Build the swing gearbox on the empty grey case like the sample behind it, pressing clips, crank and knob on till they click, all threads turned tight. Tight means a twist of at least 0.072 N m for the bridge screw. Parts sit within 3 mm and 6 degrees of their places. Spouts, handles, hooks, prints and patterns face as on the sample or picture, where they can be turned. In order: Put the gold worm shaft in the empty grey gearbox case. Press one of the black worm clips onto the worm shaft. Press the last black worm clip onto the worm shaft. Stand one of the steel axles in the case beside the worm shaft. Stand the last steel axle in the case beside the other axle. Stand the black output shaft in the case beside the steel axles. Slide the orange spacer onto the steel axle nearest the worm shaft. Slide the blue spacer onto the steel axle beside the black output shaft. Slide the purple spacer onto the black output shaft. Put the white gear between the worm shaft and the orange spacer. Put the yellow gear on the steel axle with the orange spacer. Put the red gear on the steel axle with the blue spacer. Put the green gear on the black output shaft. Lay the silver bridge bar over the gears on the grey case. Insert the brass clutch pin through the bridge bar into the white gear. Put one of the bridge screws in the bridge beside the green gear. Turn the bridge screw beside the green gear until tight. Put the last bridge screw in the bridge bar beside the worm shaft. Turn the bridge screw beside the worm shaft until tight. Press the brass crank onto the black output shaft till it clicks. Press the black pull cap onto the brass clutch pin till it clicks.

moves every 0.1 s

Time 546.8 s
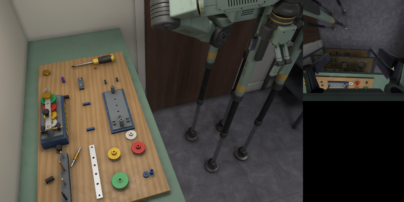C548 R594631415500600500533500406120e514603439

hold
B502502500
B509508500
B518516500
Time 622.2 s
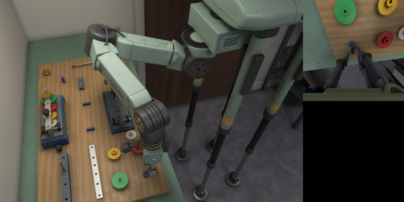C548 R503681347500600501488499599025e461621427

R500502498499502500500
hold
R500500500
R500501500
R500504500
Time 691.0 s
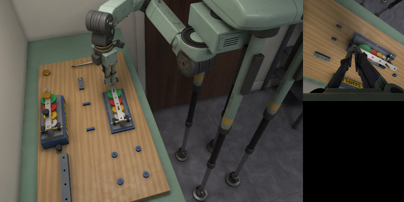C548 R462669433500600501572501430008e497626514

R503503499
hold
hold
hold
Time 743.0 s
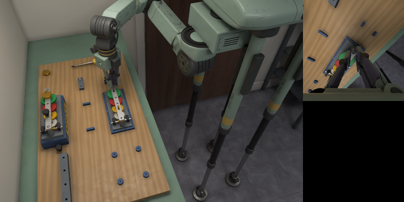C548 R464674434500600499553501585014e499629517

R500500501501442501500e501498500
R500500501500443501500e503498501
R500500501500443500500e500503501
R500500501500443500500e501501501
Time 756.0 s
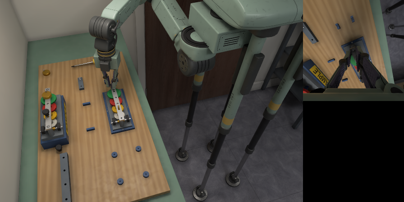C548 R463674433500600500600500491014e504615514

R501500500500476500500
R501500500500481500500
R501501500500489500486
R501501500
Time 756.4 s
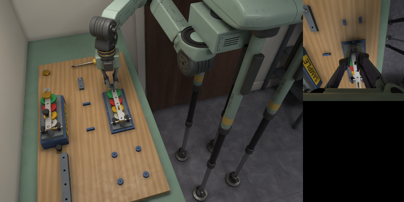C548 R463674433500600499598500518013e502620515

hold
hold
hold
hold
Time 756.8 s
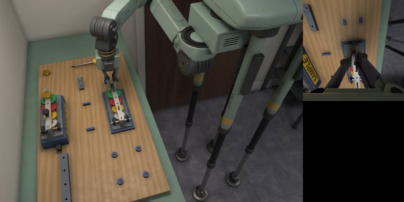C548 R463674433500600500598500519008e502620515

hold
hold
R500500500500506500500
R499500500500519500500
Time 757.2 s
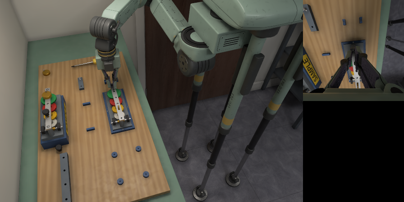C548 R463674433500600499599500516008e502619515

R499500500500524500500
R499500500500520500500e503492498
R499500500500512500500
hold
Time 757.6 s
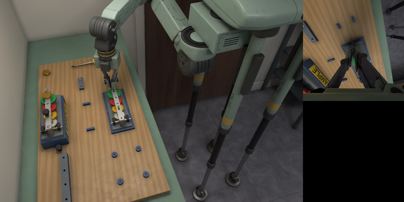C548 R463674433500600500599500489008e504616514

hold
R500500500500501500510
R500500500500500500508
hold
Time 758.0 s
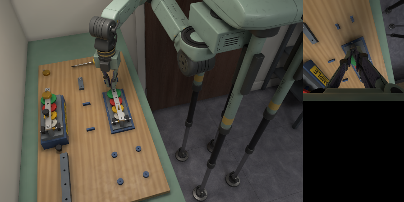C548 R463674433499600500599500488014e504615514

hold
R500499500
R500494500500499500500
R498489501500496500506
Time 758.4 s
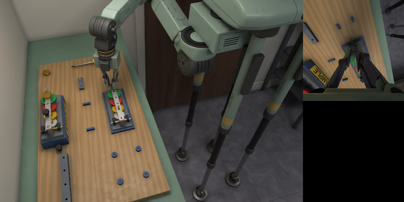C548 R463673433500600500599500489016e504615514

R494487504500488500500
R489489507500479500500
R483494511500468500500
R478498514500459500500
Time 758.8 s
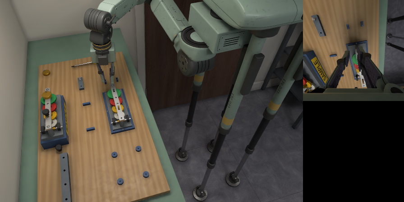C548 R458668436500600499598500518022e502619515

R475500515500453500500
R475501516501452500500e492514501
R475501516501450501500e495509500
R476500516500451501500e499499499
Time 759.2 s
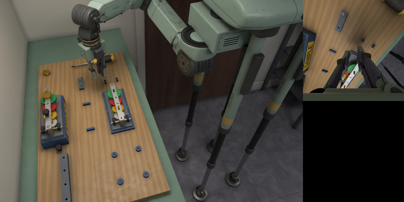C548 R448668442500600500565500576022e498626515

R475500516500450501500e497503499
R476500516500452501500e499496498
R475500515500451501500e496500497
R475501516500451501500e496498497
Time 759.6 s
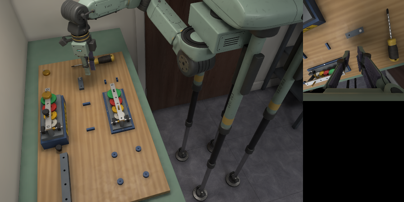C548 R437668449500600499499501600022e497626514

R476507515500452501500e495501497
R476513515500453501500
R481522512500462501500
R486527509500471500500
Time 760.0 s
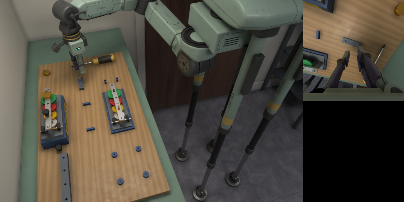C548 R428674455500600499440501580022e495630514

R492524505500482501500
R496515502500491501500
R499507501
hold
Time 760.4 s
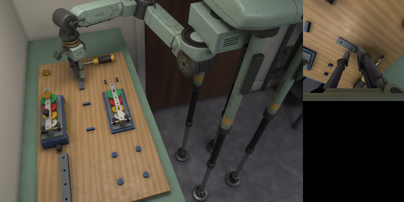C548 R425681456500600499427501569022e494635514

hold
hold
R500503500501500500500
R500506501
R500508501
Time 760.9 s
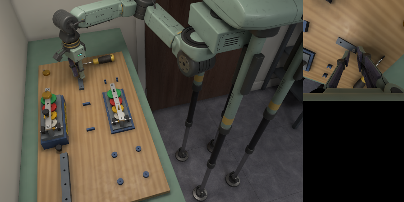C548 R426682456500600500427500569022e494635514

R500508500
R500505500
R500503500500500500478
hold
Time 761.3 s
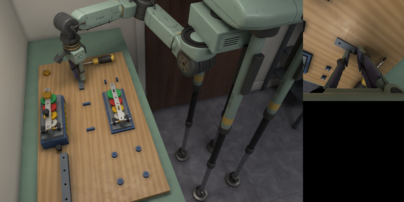C548 R425684457500600500427500569022e494636515

R500500500
hold
hold
hold
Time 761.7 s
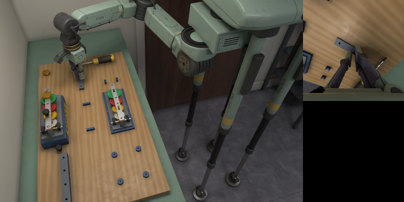C548 R425685457500600500427500569008e494636515

hold
hold
R500499500
R500494500
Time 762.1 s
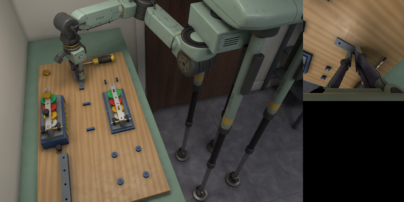C548 R425684457500600500427500569008e494636515

R501486499500499500500
R503473496500495500500e501483497
R506463492500488500500e503470494
R512456484500476500500e502469492
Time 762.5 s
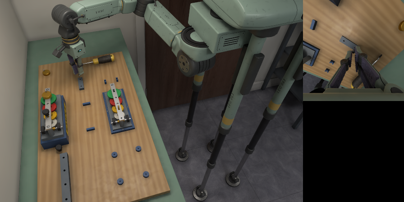C548 R427674455500600500422500563008e494629513

R518458476500466500500
R522467469500457499500
R524478467500453499500e493490491
R524489466500451499500e495490492
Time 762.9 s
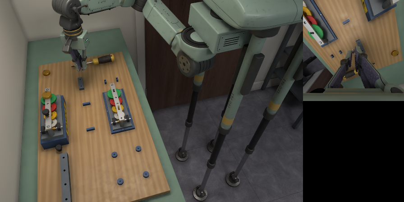C548 R435660443500600500400500510008e492622510

R525496465500450500500e491498492
R526500465500449500500e487504491
R525501466500450499500e489497490
R525501466500450499500e486498487
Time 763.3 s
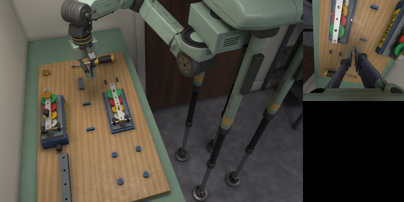C548 R446659429499600501420500440008e488621505

R525500466499451499500e482506486
R526501465499449499500e484499484
R525500466500450500500e484496481
R525500466500450500500e479503478
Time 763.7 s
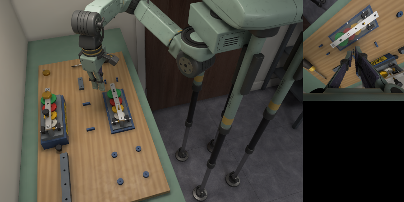C548 R456659416500600500471500404008e482620498

R524501466499451499500e477507476
R525503465500450499500e481497475
R526507465500451500500e481499473
R523516469500456500500e478512474
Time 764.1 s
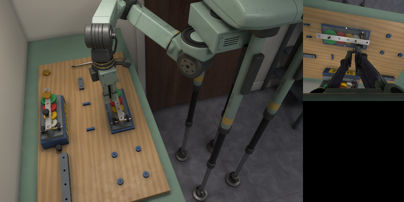C548 R468660400500600501549501413008e473620487

R520523472499460499500e477522475
R514521480499470499500e483520481
R509515488499481500500e491512489
R504507494500491500500e496504496
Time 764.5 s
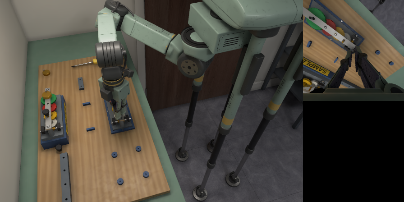C548 R474668392500600500581500441008e466628479

Re498501498
R500500500
hold
hold
R500500501
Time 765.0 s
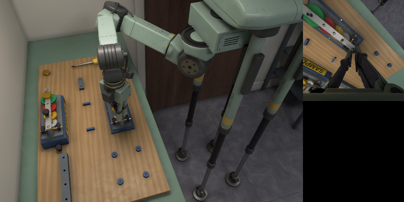C548 R475669391500600500584500445008e465628478

R501501501499500501500
R501503501
R500505500
R499505500
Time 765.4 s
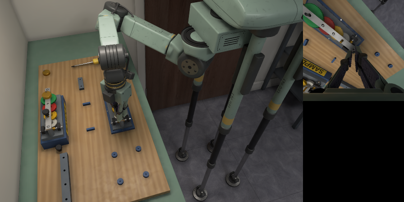C548 R475671391499600499584500445008e466629479

R499504500
R499504500
R499504500
R499505500
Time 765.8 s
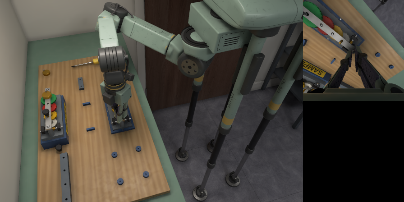C548 R475672391500600499584500445008e465630479

R499505500
R499505500
hold
hold
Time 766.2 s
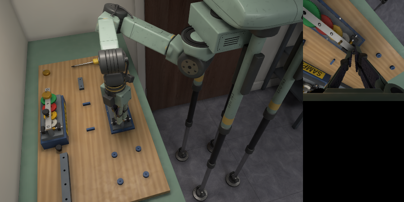C548 R475674391500600499584500445008e465630480

hold
R499500501500524500504
R498500502500547500500
R498500503500557500500
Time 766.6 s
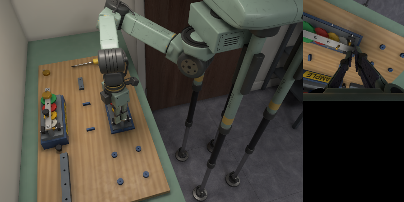C548 R474674391499600499553500415008e467627481

R499500503500557500500e514472506
R499500503500559500500e512478505
R500500504500559500500e507489504
R501500503500559499500e501501503
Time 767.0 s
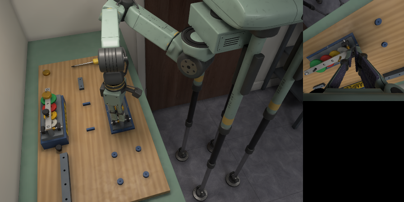C548 R474674393499600499472499404008e471619483

R501500503500559499500e502498501
R502500503500559500500e501500502
R502500502500558500500e502498502
R503500502500558500500e501499501
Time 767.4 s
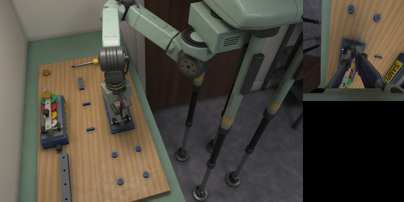C548 R475674394500600500410499457008e472618484

R503500501500558500500e501499500
R503500500500559500500e500500500
R503500500500558500500e499502499
R503500499500558500500e499500500
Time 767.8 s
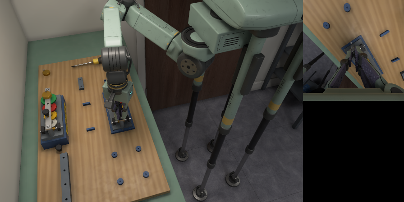C548 R476674394499600500408499539008e472618484

R503500498500559499500e499499499
R502500498500559499500e497503498
R502500498500559500500e498501498
R501500497500559500500e499499498
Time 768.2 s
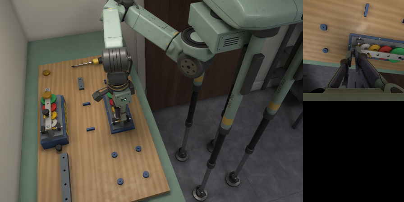C548 R477674393499600500469500595008e471619483

R500500497500559500500e499498497
R500500497500559500500e499498497
R499500497500559500500e497502497
R498500497500560500500e502493500
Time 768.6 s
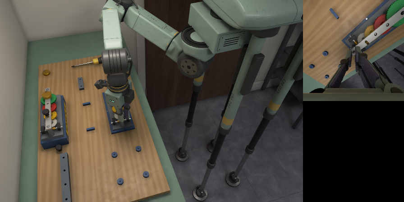C548 R477674391500600500550500587008e471618482

R498500498500556500500e504490500
R498500499500545500500e501498500
R499500499500530500510
R499500500500515500506
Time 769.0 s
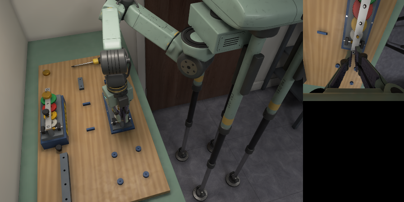C548 R476674391500600500589500546009e471616481

hold
hold
R500500500499496500500
R501499501500475500500e493514501
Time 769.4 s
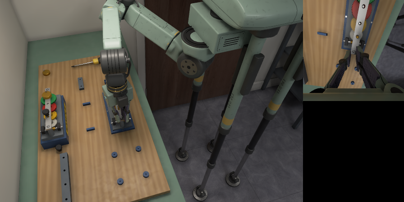C548 R476674391500600500587500550014e472616481

R502498502500452500500
R502499502500441500500
R502500502500438501500e488531497
R502500503500438501500e494519499
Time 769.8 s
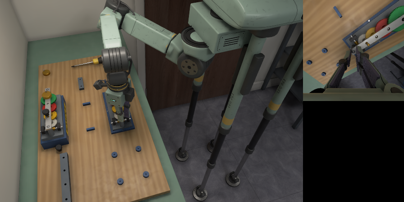C548 R477673392499600499520501598014e467626481

R500500503500438500500e497512501
R499500503501438500500e501500503
R499500503500439500500e502499503
R498500503500438500500e502499503
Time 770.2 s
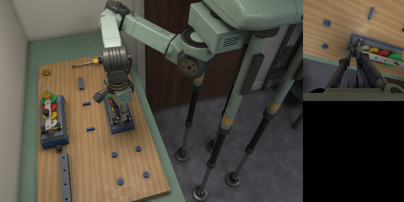C548 R477673393500600500436500577014e467629482

R498500503500438500500e501501503
R497500502500438501500e500503501
R497500501500438501500e501500501
R497500500500439500500e501498499
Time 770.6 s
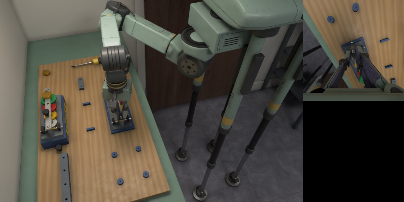C548 R476673394499600500400499499014e467629483

R497500499501439500500e500497499
R497500499500438500500e502494500
R497500498500438500500e500498499
R498500498500439500500e499500498
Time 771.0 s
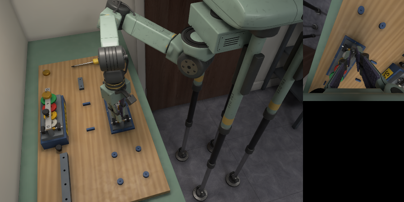C548 R474673393500600500439500421014e467628482

R498500497500439500500e499498497
R499500497500438500500e498500496
R500500496500437500500e499497497
R500501496500437501500e497504496
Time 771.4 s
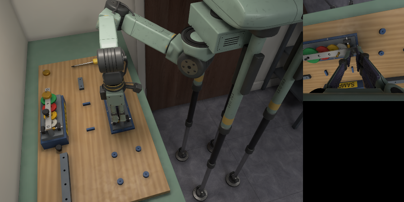C548 R474673392500600500523500403014e467628481

R501501497500441501500e499499497
R501500498500453500500e499500498
R501500499500469500493
R501500499500484500500
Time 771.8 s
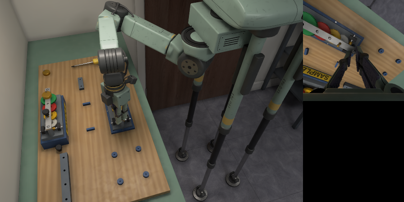C548 R474673391500600500572500431013e466629480

hold
hold
hold
R500500500500500500497
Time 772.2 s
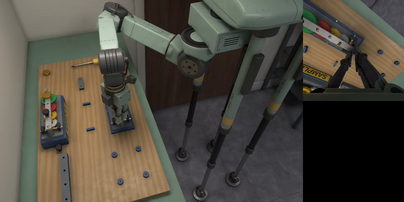C548 R475674391500600500575500434008e466629480

R500500500500504500500
R499500501500525500500
R498500503500548500500e511477507
R499500503500559500500
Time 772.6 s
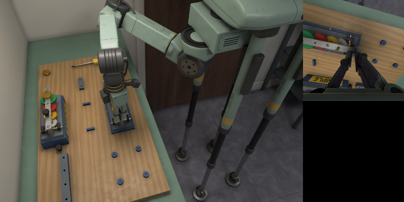C548 R474674392500600500538500408008e468625481

R499500504500562500500
R500500504500561500500e508487505
R501499504500561500500e503499504
R501499503500561500500e503497503
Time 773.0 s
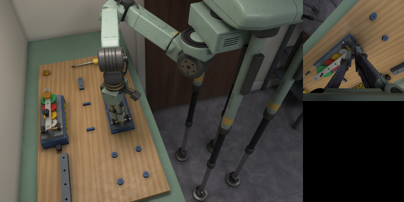C548 R474674393500600500453500412008e471619483

R502499503500562500500e502499503
R503499502500563500500e503496503
R503499502500563500500e502498502
R503499501500562500500e502497501
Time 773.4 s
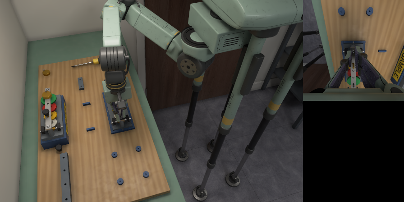C548 R475674394499600500402499482008e473617484

R503499500500561500500e502496501
R503499499500563500500e500498501
R503499499500563500500e497503498
R503499498500562500500e498501499
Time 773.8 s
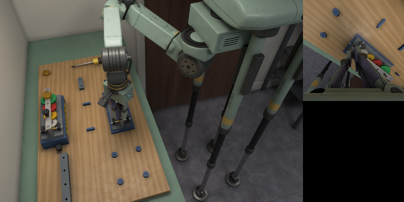C548 R477674393500600500425500566008e472617484

R502499498499562500500e499500498
R501499497499563500500e498502498
R501499497500561500500e498501497
R500499497500563500500e498500496
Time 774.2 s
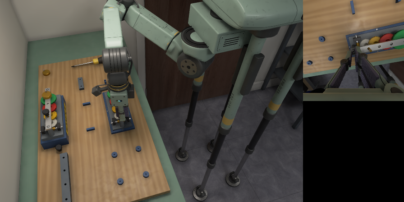C548 R477674392500600500504500600008e472617483

R499499497500563500500e497502498
R498499497500562500500e499498498
R498499498500559500500e499499498
R498499499500546500500
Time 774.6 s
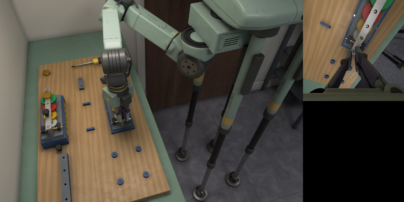C548 R477674391500600500579500562008e471617481

R499499499500531500500e503493500
R499499500500516500500
hold
hold
hold
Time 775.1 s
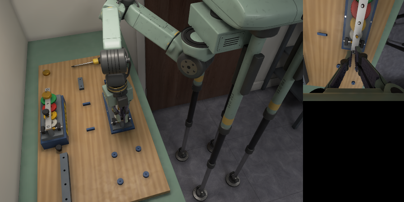C548 R476674391500600500590500545008e472615481

R500499500500500500506
hold
hold
hold
